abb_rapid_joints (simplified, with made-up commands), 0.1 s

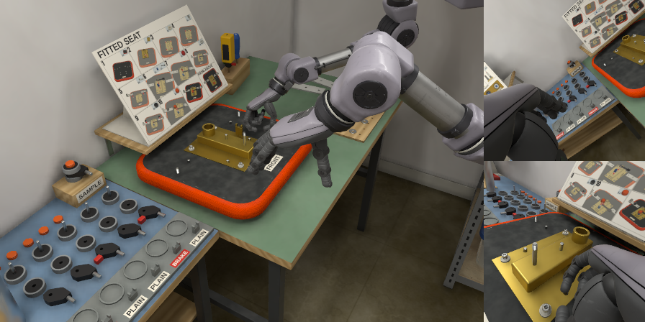R joints -16 3 95 15 -40 20, 388 -243 87, 7 39 -92, 95 -30 -6, 8, tips 16 30 108, 22 63 110, 5 44 74, -11 40 66, -27 38 59. L joints 10 36 124 52 -89 -18, 475 325 399, 6 6 -100, -74 67 0, 96, tips 15 12 123, 26 -105 124, 5 -106 125, -16 -106 122, -40 -102 103. Torso joints 652. Base. Camera 681 890 893, -16 -77 -62, -97 22 -3
T_ROB_R: MoveAbsJ [-15.8,2.8,94.7,14.6,-40.3,19.5], v10, fine, tool0;
T_ROB_R: g_MoveTo 7.8;
T_ROB_R: Set_thumb [15.7,30.4,108.1];
T_ROB_R: Set_index [22.3,62.7,109.6];
T_ROB_R: Set_middle [5.0,43.7,74.3];
T_ROB_R: Set_ring [-11.3,40.0,65.9];
T_ROB_R: Set_little [-27.0,37.6,59.0];
T_ROB_L: MoveAbsJ [9.9,35.6,123.8,52.3,-89.4,-17.7], v10, fine, tool0;
T_ROB_L: g_MoveTo 96.0;
T_ROB_L: Set_thumb [15.1,12.0,123.1];
T_ROB_L: Set_index [25.9,-105.5,124.4];
T_ROB_L: Set_middle [5.0,-106.2,125.3];
T_ROB_L: Set_ring [-16.1,-106.3,121.7];
T_ROB_L: Set_little [-39.7,-102.1,103.2];
Set_torso [652.3];
Set_base [0.0,0.0,0.0];

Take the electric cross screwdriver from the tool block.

T_ROB_R: MoveAbsJ [-16.9,7.0,99.1,11.1,-43.6,26.0], v300, fine, tool0;
T_ROB_R: g_MoveTo 7.9;
T_ROB_R: Set_thumb [15.9,30.8,108.1];
T_ROB_R: Set_index [22.4,62.6,109.7];
T_ROB_R: Set_middle [5.0,43.7,73.8];
T_ROB_R: Set_ring [-11.3,40.0,65.3];
T_ROB_R: Set_little [-27.0,37.5,58.7];
T_ROB_L: MoveAbsJ [9.9,35.6,123.8,52.3,-89.4,-17.8], v10, fine, tool0;
T_ROB_L: Set_thumb [15.0,11.9,123.1];
T_ROB_L: Set_index [25.9,-105.4,124.4];
T_ROB_L: Set_little [-39.7,-102.0,103.2];
Set_base [-0.2,-0.2,0.0];
